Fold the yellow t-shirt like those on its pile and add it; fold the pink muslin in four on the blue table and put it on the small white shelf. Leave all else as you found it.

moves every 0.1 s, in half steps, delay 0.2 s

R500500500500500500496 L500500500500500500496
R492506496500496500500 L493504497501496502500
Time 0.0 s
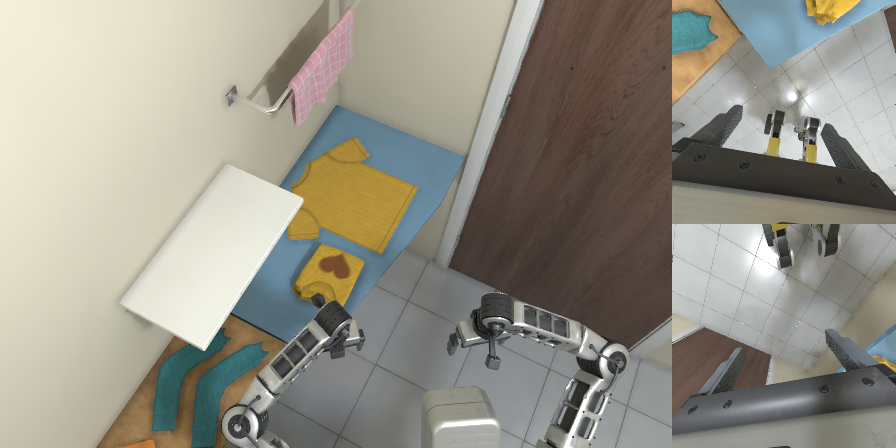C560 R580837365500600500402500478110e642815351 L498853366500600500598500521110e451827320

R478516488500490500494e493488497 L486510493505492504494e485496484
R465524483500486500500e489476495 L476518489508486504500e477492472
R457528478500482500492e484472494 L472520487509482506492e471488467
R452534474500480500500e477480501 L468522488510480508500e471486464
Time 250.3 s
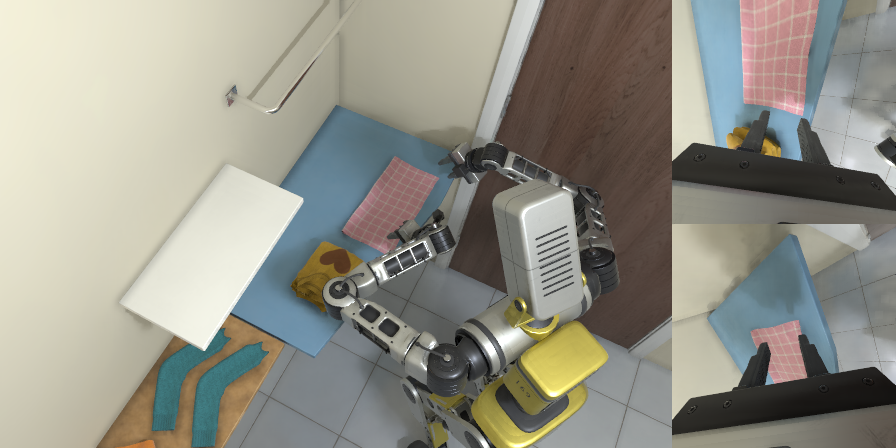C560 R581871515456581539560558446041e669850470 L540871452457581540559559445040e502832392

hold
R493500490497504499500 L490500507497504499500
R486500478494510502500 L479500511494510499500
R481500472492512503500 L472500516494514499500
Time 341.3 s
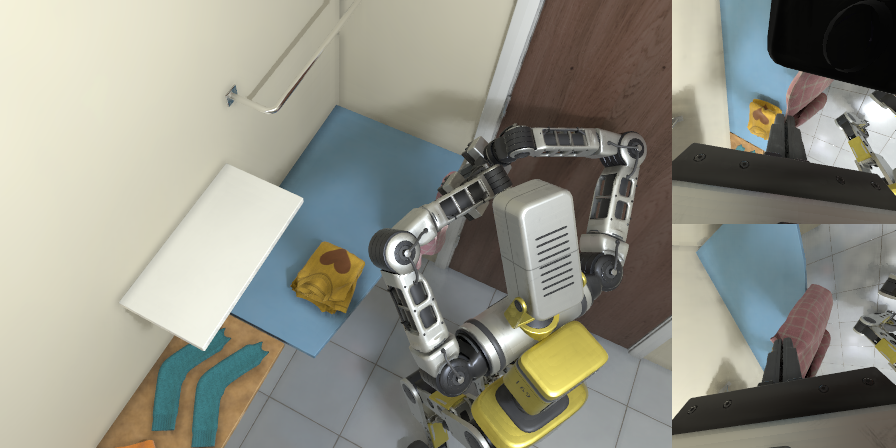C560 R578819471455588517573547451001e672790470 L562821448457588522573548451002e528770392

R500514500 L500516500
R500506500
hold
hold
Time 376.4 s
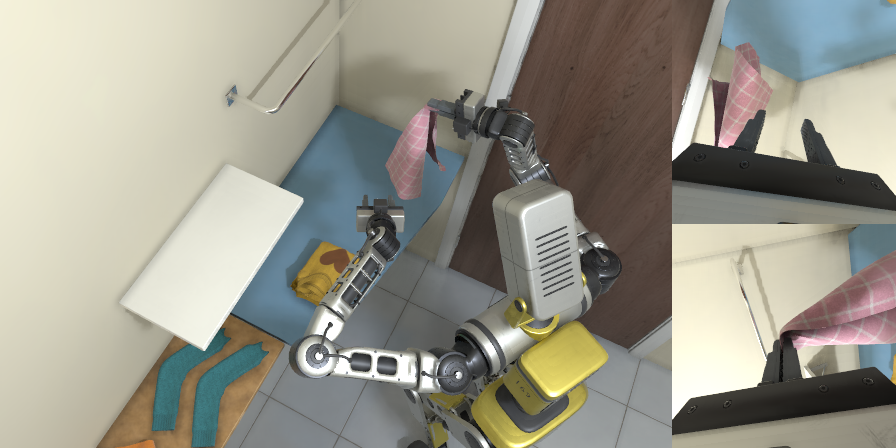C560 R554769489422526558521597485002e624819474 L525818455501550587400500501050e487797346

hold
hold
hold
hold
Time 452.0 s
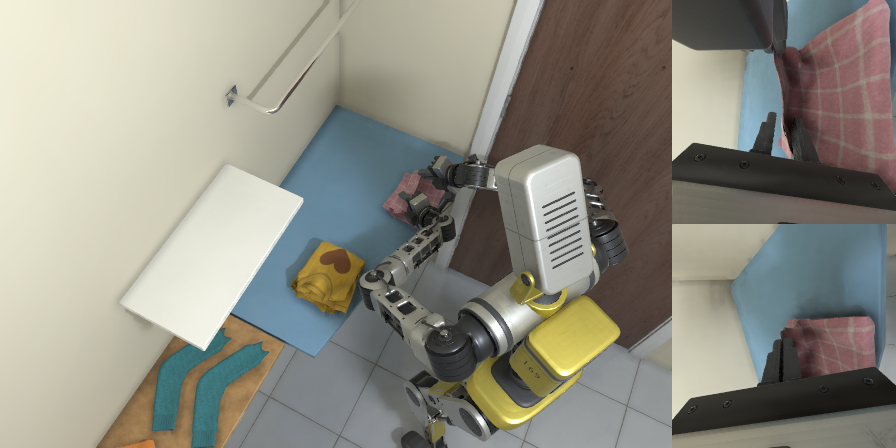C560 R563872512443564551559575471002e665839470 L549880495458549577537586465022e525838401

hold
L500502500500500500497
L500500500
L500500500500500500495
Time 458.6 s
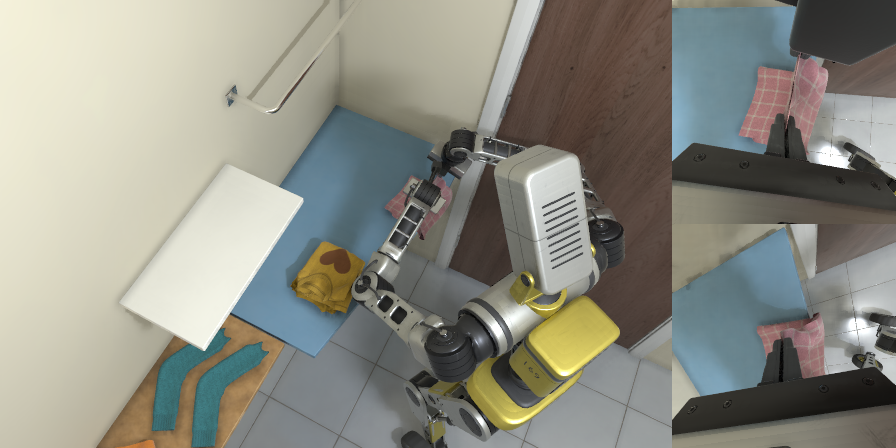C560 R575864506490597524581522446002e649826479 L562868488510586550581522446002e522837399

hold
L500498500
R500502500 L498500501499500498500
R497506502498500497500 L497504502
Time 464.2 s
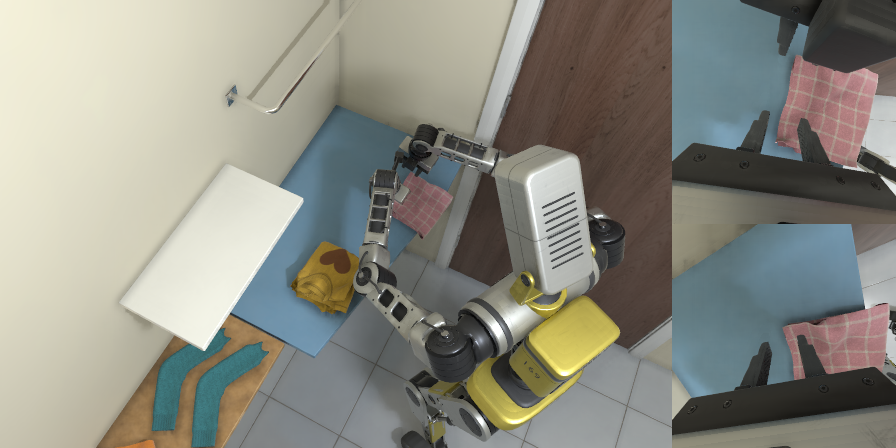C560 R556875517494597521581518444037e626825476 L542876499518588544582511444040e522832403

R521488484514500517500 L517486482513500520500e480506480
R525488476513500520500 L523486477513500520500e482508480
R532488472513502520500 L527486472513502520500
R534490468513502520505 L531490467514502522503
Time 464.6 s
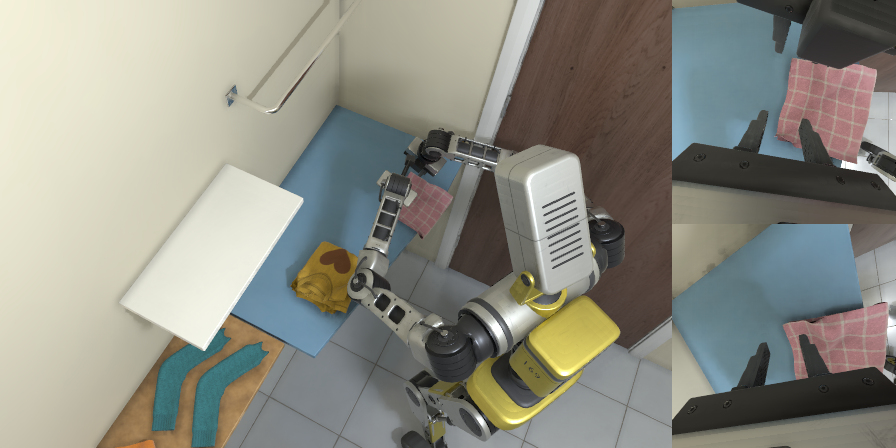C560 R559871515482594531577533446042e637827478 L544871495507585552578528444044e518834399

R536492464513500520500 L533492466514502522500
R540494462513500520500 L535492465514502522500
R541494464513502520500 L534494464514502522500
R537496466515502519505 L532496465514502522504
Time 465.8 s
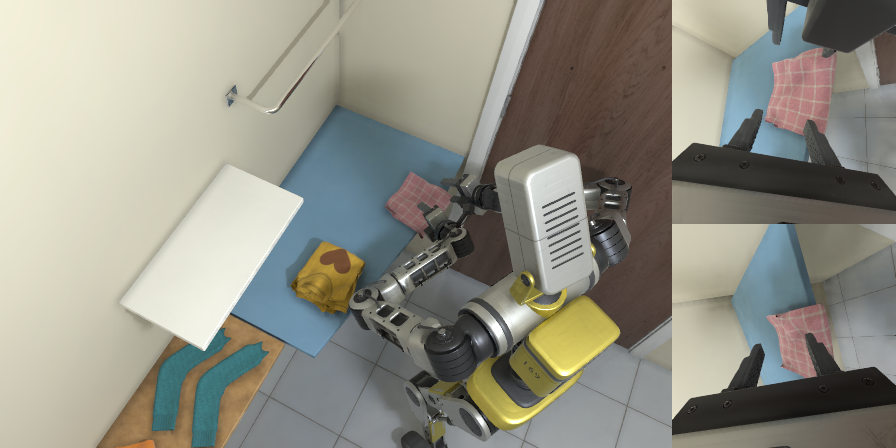C560 R582869494446562558550578463058e683834465 L564869473472558577550577460058e520845391

R518516481515500519500 L518516476514500522500
R515516486515500519500 L511516483514500522500
R510518493512502518500 L507520488512502518500
R505522497511502517500 L504522492509502518500
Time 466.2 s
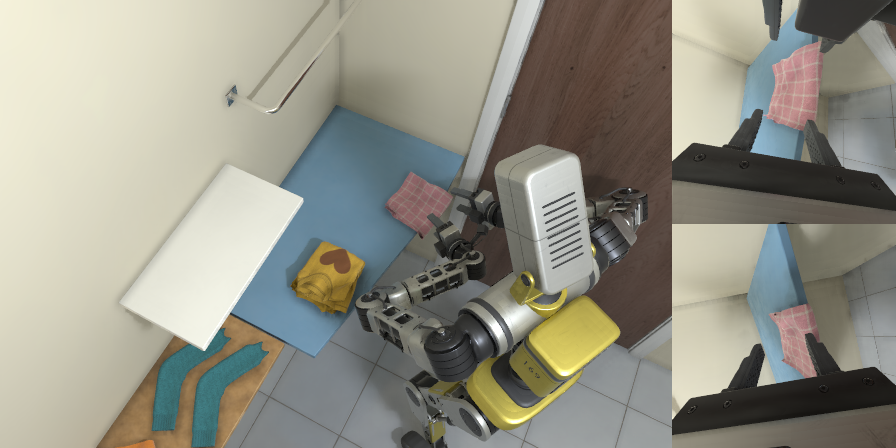C560 R587872489438546564537589471058e692835457 L569872467465543583535588469058e523847390

R502524496512500514500 L504524495509500518500
R502528496510500512500 L502526496510500515500
R501530497509500513500 L501528497509502513500
R501530497509502513500 L501530497509502513500
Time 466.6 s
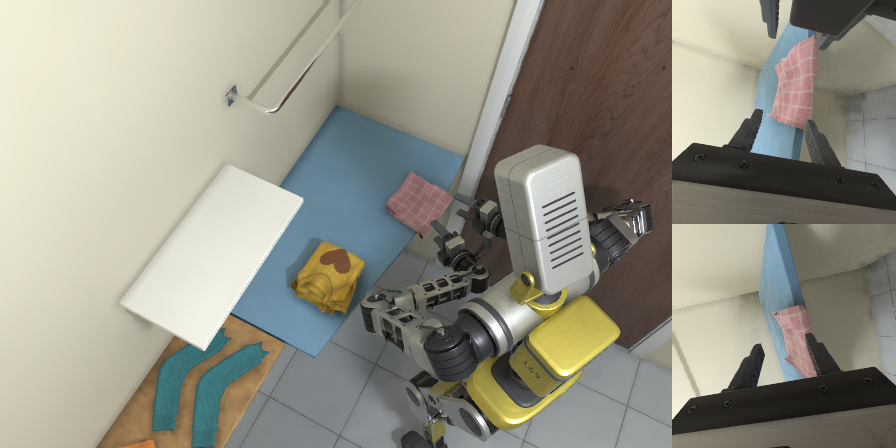C560 R589877487434532568525595479058e694839451 L570877465460531586522595477058e526850390

R502532499509502511500 L501532497508500512500
R502532499509500511500 L502532496508500512500
R500530500507500510500 L502530499508502512500
R500526500507500510500 L500526500507502510500
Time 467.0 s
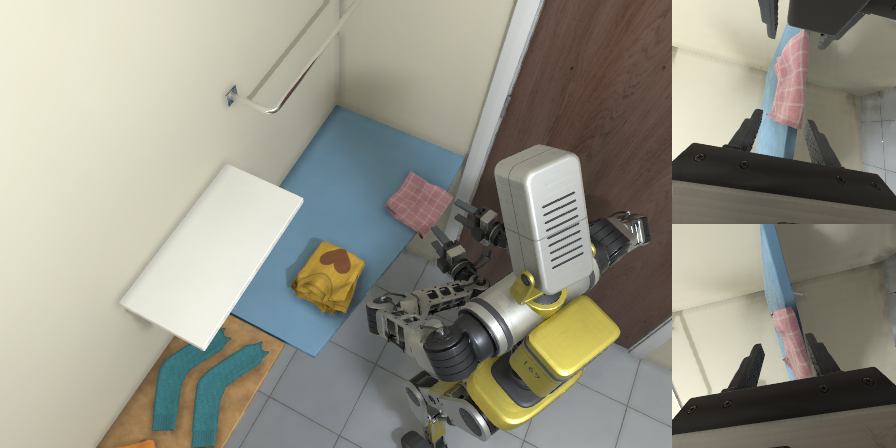C560 R589884487432522570516598485058e693845445 L571883464458521588513598483058e530852389

R500516500 L500516500
hold
R500500500
hold
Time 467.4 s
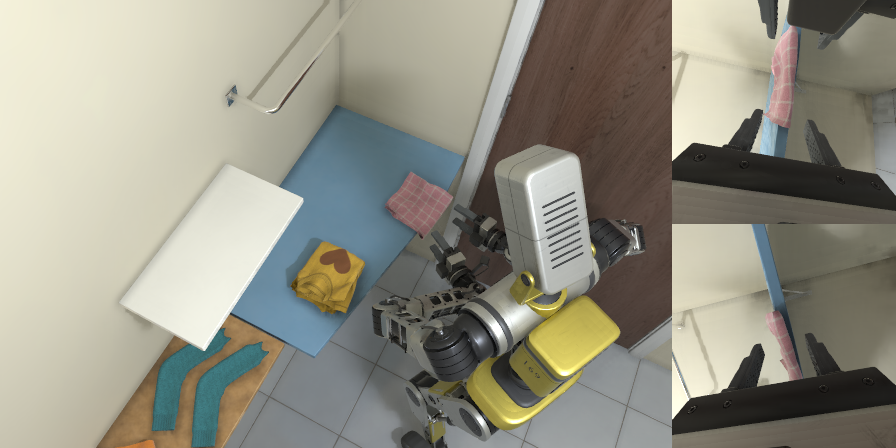C560 R589889487431514571510599490058e691849442 L571888464458514590506599488058e533854388

hold
R496500505500498500500 L496500505501498502500
R491502508501496502500 L495502511503496501500
R489502512501494502500 L494502516503494501500
R487502513501494502500 L492502517503494501500e513496513
R485502517502492503500 L492502520503492501500
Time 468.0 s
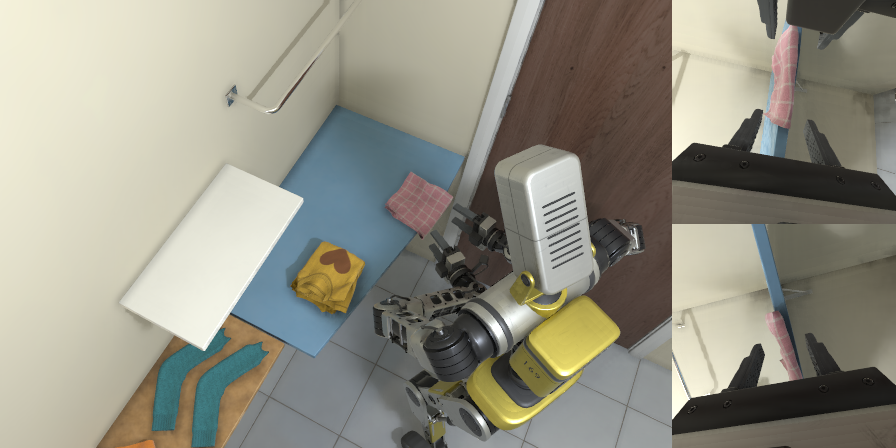C560 R588889488430513570510599491058e691849442 L570889465456513589506599488058e533854388

R482502517502490503500 L490502521503492501500
R483502518504492502500 L490502521504492499500
R483500518504492502500 L490502521506492501500
R485500517502492503500 L490502521504494502500
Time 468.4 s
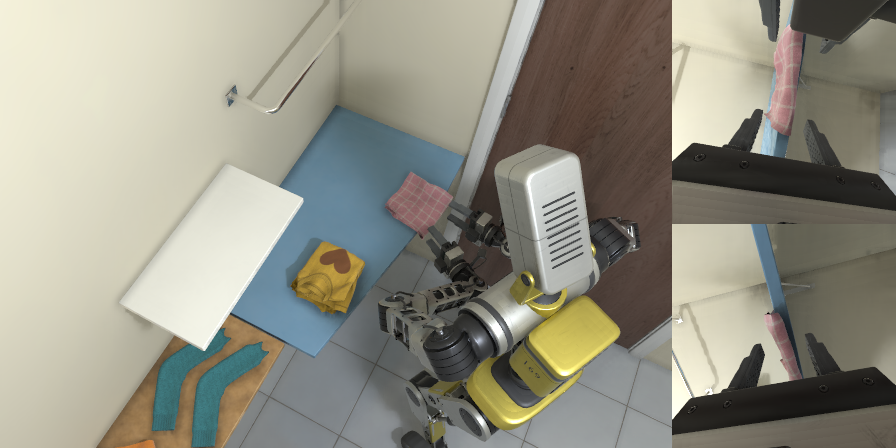C560 R585890491425511566508599492058e689849445 L568889470451511587506599491058e537854391

R487502516501492502500 L492502520503494501500
R487502513501494502500 L494502516503494501500
R489500509501494502500 L496502512503496501500
L497502507
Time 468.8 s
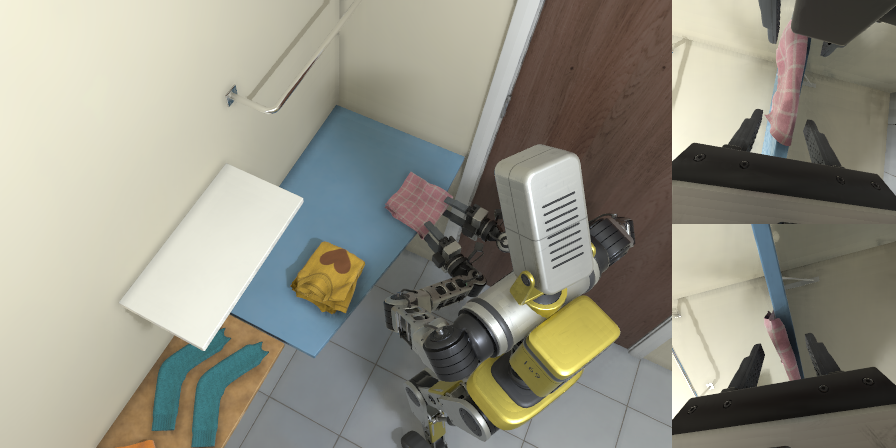C560 R582890495422508562506600495058e686850447 L566889474447507584506600495058e541854392

hold
R500500500 L500500500
hold
R498500501500500500496 L498500501500500500496
R497498502 L497498502
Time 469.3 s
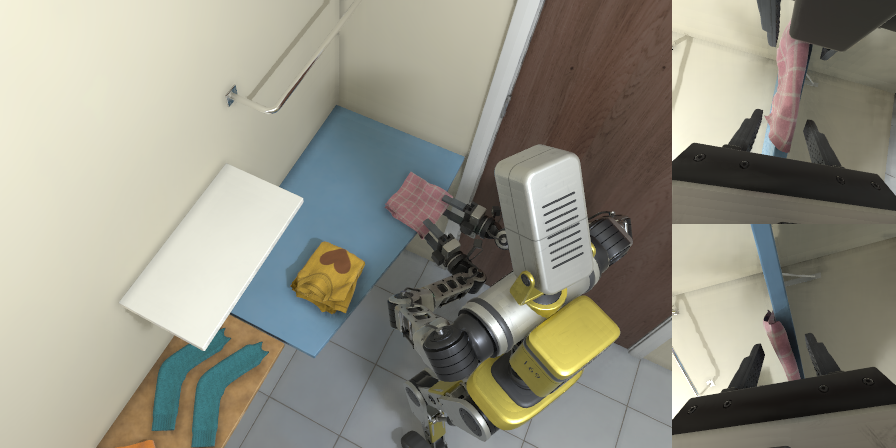C560 R580890496420507559506600496058e685849448 L565890476445506584505600496058e543854393

R497496502500500500492 L497496502500500500491
R497490502 L497492502
R498488501500500500490 L498488501500500500490
R500486500 L500486500
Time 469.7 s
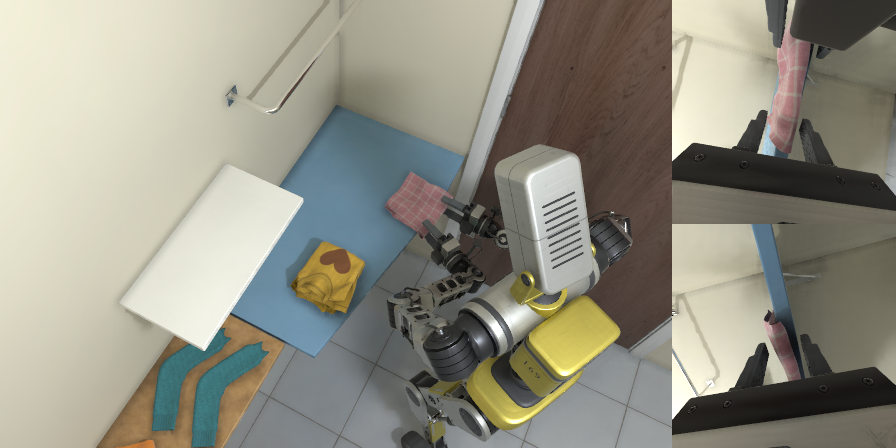C560 R580890496420507559506600496046e685850449 L565889476445506584505600496046e542853393

R502488499500500500490 L500486500500498500490
R500490500 L500488500
R500494500500500500490 L500494500500500500490
R500500500 L499502498
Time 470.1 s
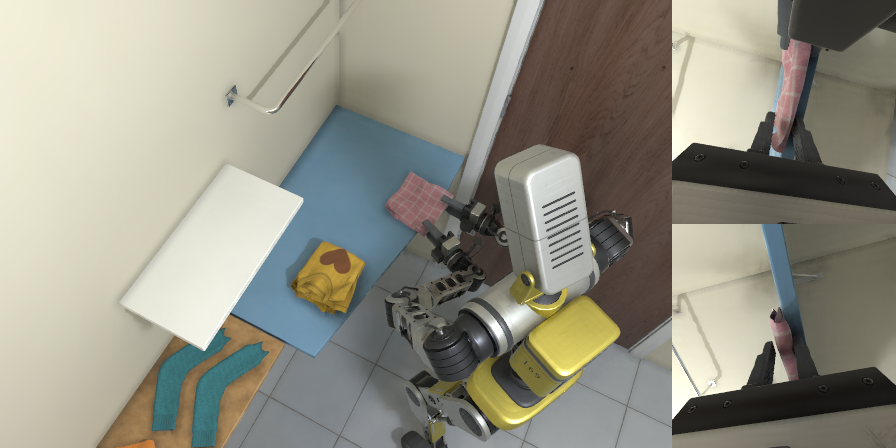C560 R579887496420507559506600496026e686849449 L565887476445506583506600496026e541853393

R500506500500500500493 L500506500500500500493
R500510500 L500510500
R500510500500500500495 L500510500500500500495
R500508500 L500508500
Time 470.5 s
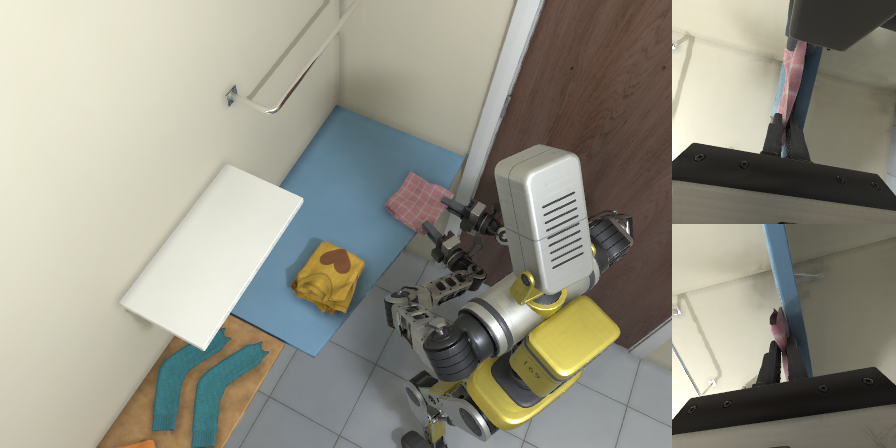C560 R579886496420507559506600495011e686849449 L565886476445507583506600496007e541853393

hold
R500502500 L500502500
hold
hold
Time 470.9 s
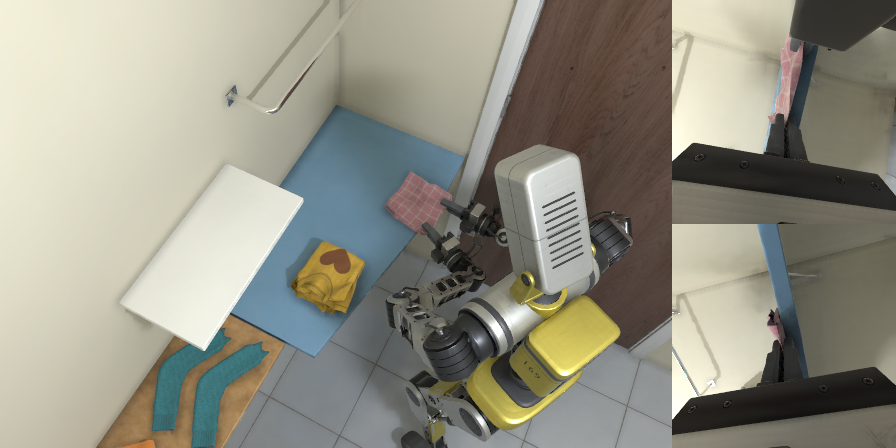C560 R580888496420507559506600495003e685849449 L565888476445506583506600496003e542853393

hold
R499494503498500497500 L498494501497500495500
R498486504495500492500 L497486502495500492500
R498480504492502488500 L495480503492500488500
R497478502492500488500 L495478503492500488500
R493476504491500489500 L495476503491500489500e476486506
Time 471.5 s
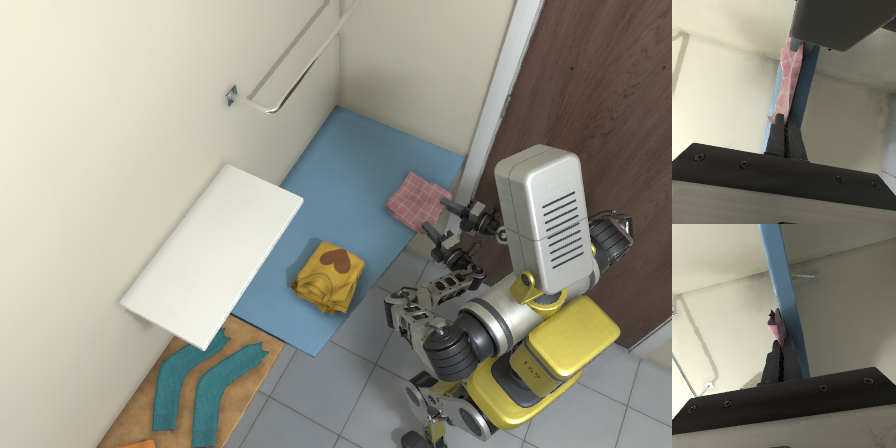C560 R579887497420511559509599494003e686848449 L564887476445510583509599494003e540853393

R492472505491500489500 L493474504491500489500
R492470505492500488500 L492470505492500488500
R491468504492500488500 L490468507492500488500
R489466505491500489500 L487464506492500488500
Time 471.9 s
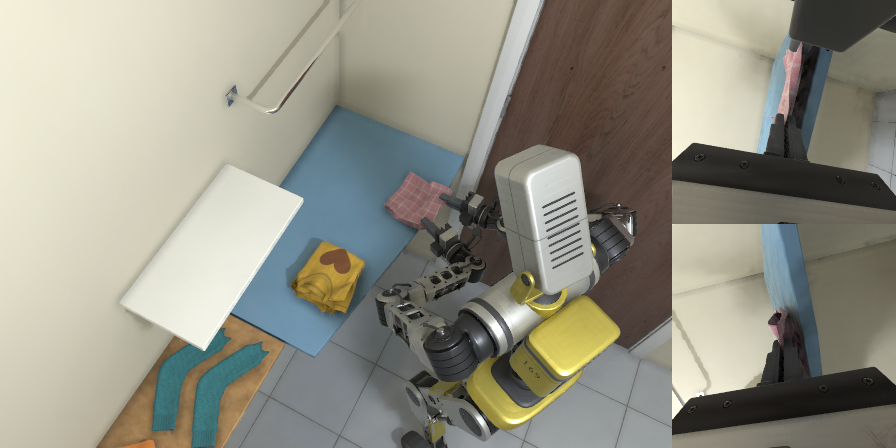C560 R578882497422521558517598487003e687844453 L563882477447520582517598487003e535850394

R486464507491500489500 L486462507493500490500
R482460509493500490500 L482460509493500490500
R479458509493500490500 L479458509492500491500
R479454509492500491500 L478452510493502493500e468474506
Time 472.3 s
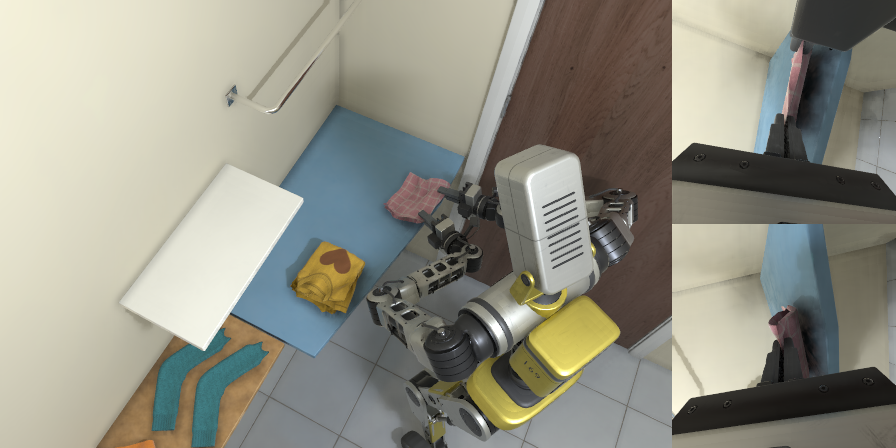C560 R576874499424531557525595481003e686837461 L561874479449529581525595482003e529847394

R478450507493502493500 L476450511495502492500e469472508
R478446507496502493500 L475446509496500493500
R478442507497502495500 L477442508498502497500
R478436503499504498500 L476436504500504500500
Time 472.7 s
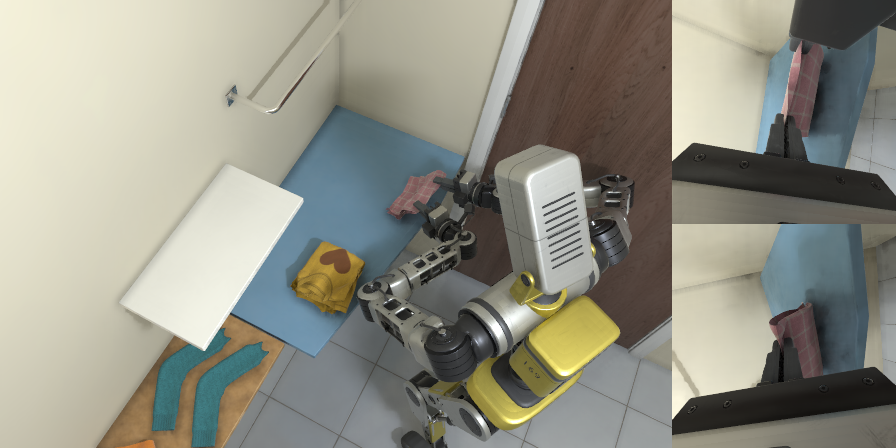C560 R571864500426539556531592477003e683831468 L556864481452536580531592477003e523842396

R477432498501506502500 L474432500501506502500
R477428494503508505500 L472428497502506503500
R477424491503510505500 L471424495503508505500e460462493
R478422488505510504500 L470422494505510504500e456456491
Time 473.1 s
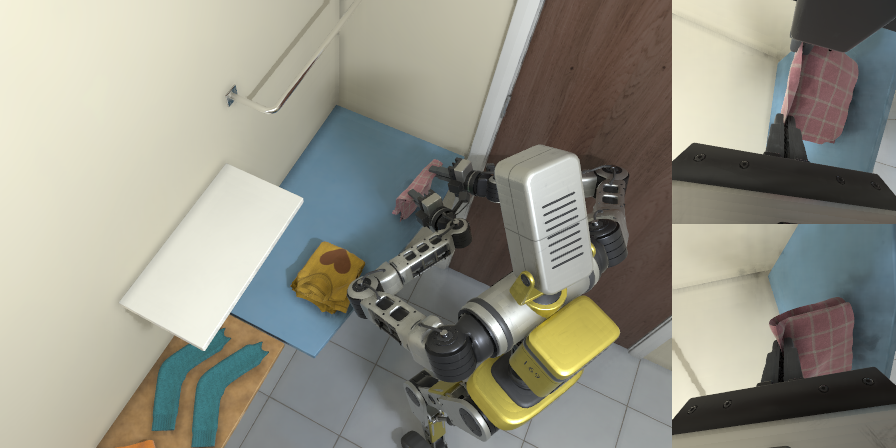C560 R566851501429540557532591475003e678827472 L551851481454537581531592475003e517837396

R478418485506510506500 L470420494505510504500
R480420484506512506500e454490521 L474420493506510506500
R484420487504512507500e451484520 L478420493506510506500
R490422488506510506500 L485424491506510506500
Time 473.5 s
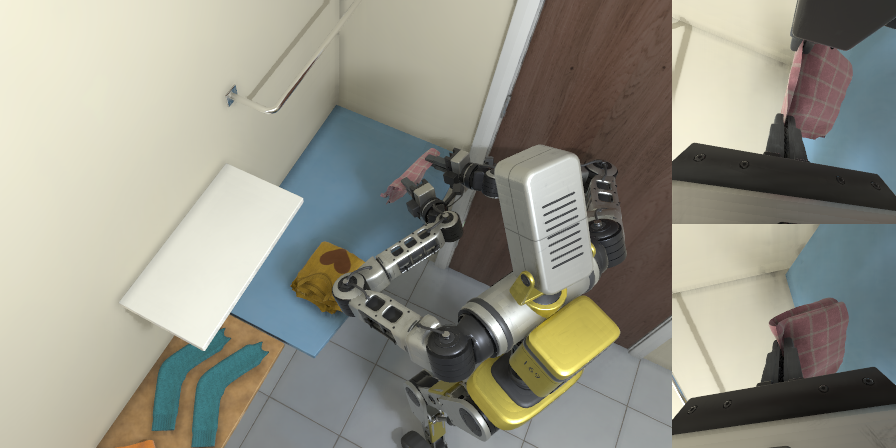C560 R562834498432536564526593476003e670826476 L545834480459534585526593476003e508829394

R495426489506508506500 L490426492506508506500
R498428489506506506500 L492426496506508506500
R496428491506506506500 L492428496504506507500
R497430492506508506500 L494432494505506504500
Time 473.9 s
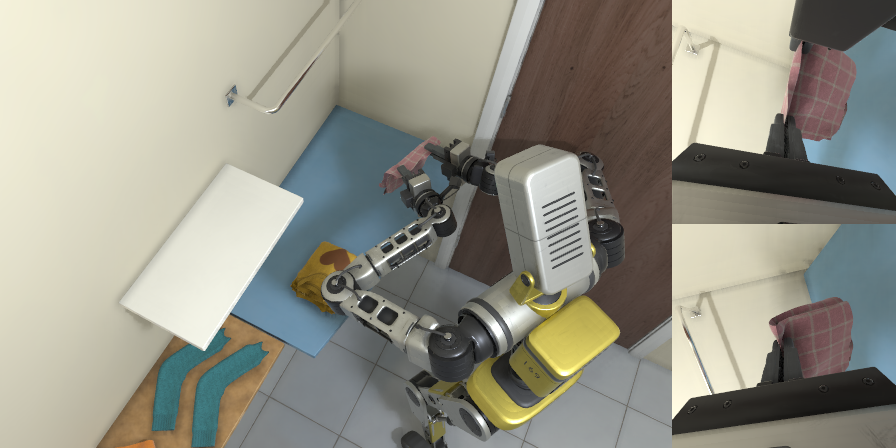C560 R559820496435531569521595478003e660822480 L541820479464529589521595478003e502821392

R499434491505508504500 L495434496505506504500
R499436491505506504500 L495434496506506506500
R498436494506504506500 L497436495506506506500
R498440494506504506500 L498440497506504506500
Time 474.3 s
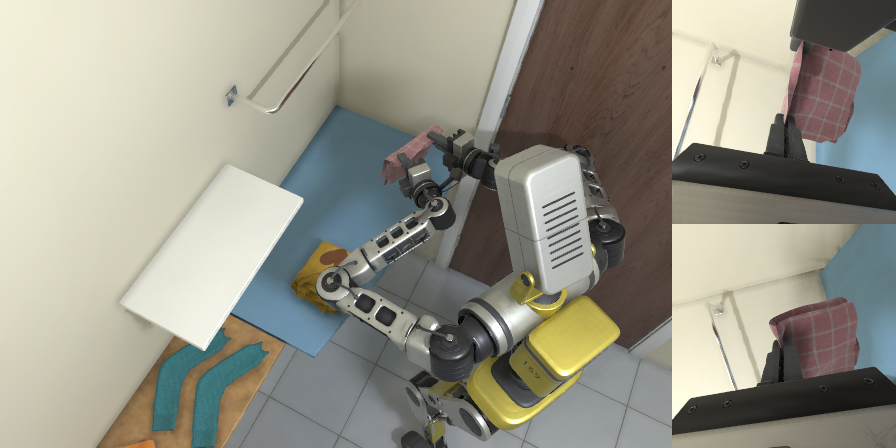C560 R559803494438525574516597481003e652818482 L540803477467524592516597481003e500814392

R500442493506506506500 L498442497505504504500e493466500
R501444494505506504500 L498446497505504504500e491468497
R501448494505504504500 L498448497507504503500
R502452496505502504500 L500452500507504503500
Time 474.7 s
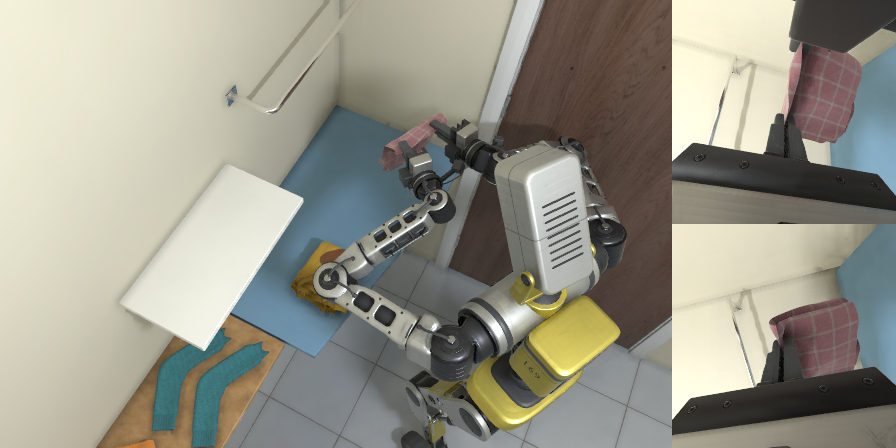C560 R559790492440520577512598484003e646812484 L539790477470519594512598484003e498807392

R502454496505502504500 L500454500505504504500
R501458497507504503500 L502458499505504504500
R501462497507504503500 L501460497505502504500
R503464498505502504500 L502464499505502504500
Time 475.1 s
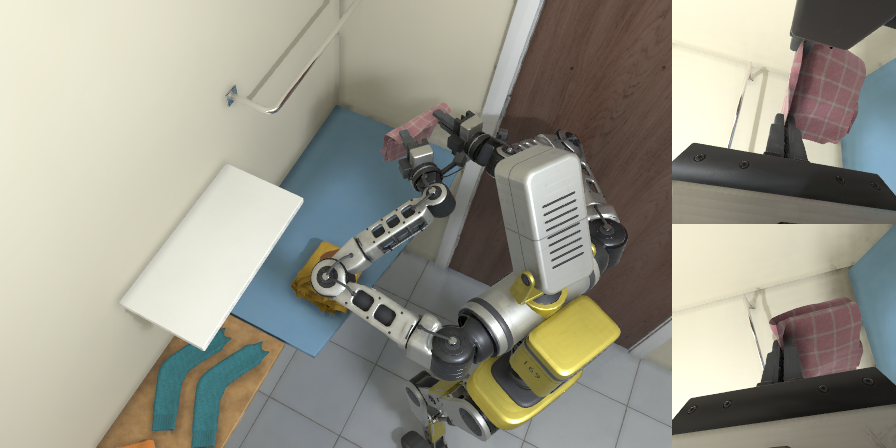C560 R559779491441515579509599488003e642807484 L539779476472514595509599488003e497802392

R504468499 L503470501504502502500
R502482499501500502500 L500480500
R500494500 L500492500501500502500
hold
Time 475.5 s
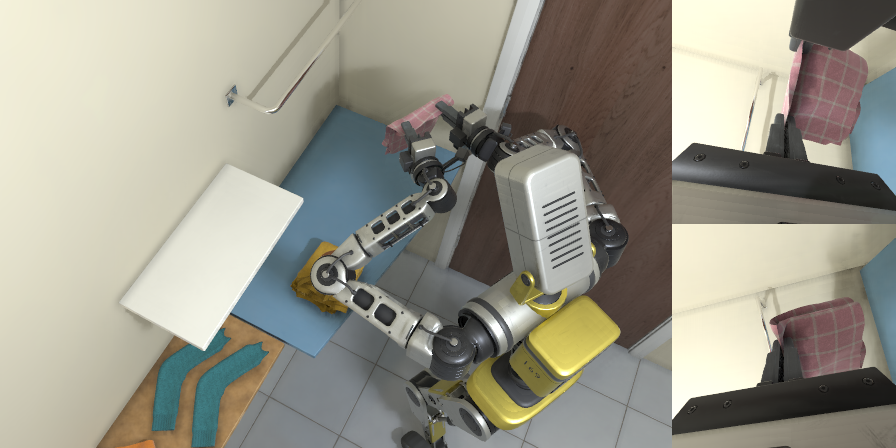C560 R560771491442511581507599491003e640803484 L539772476474510596507599491003e498799392

hold
R500500500
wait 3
Re503494501
R500492500e503486501 L500492500e499490498
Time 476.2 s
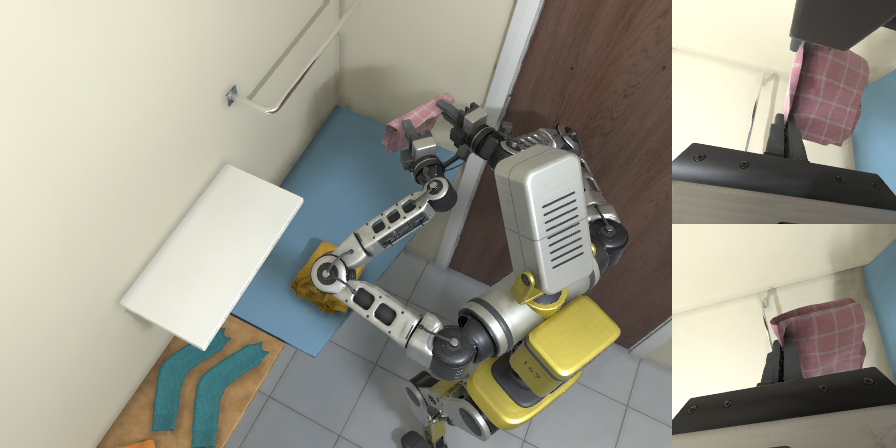C560 R560771491442511581506599491003e640802484 L539771476474510596506599492003e498798392

R500476500e503474501 L500476500e497474499
R500460500e500460500 L499460498e499460498
R502452499e497454499 L499452498e498454501
R500456500e497460499 L500456500e501458502
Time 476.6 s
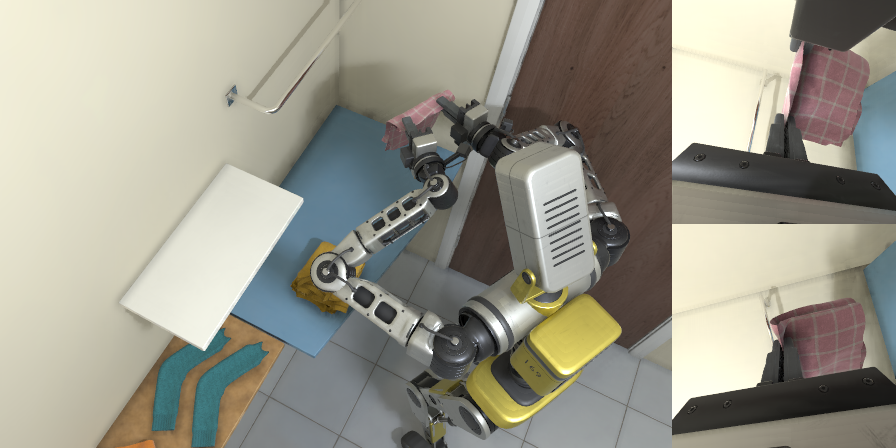C560 R560767491442511581506599491003e640799485 L539767476474510596506599492003e498796392

R500456500e497460499 L500458500e501460502
R500464500e502460499 L500462500e499462498
R502478499e504472499 L500476500e498472497
hold
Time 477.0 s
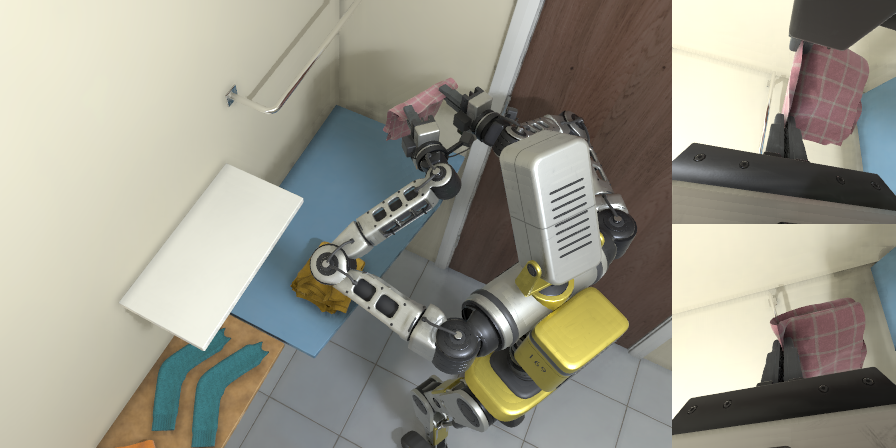C560 R560757491442511581506599491003e639790485 L539757476474510596506599492003e498786392

hold
R498500501
hold
hold
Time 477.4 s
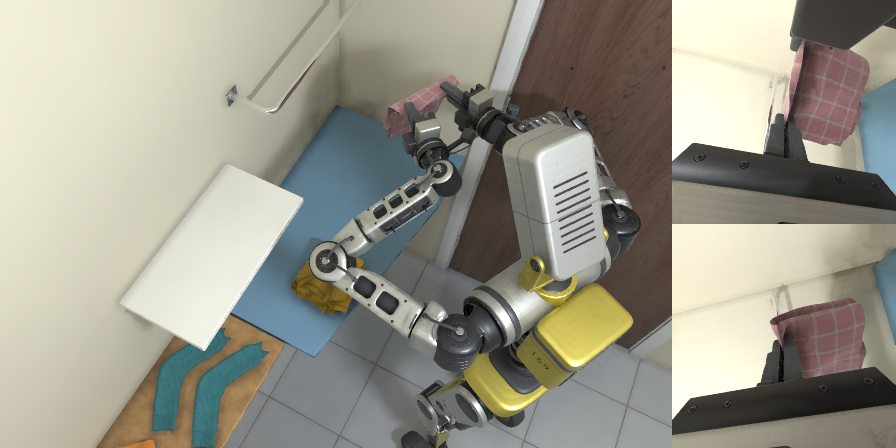C560 R560756491442511581506599491003e640787485 L539756476474510596506599492003e497783392

hold
L500500500
B501500505
B504500515
B507500528
L496500501 B510500541
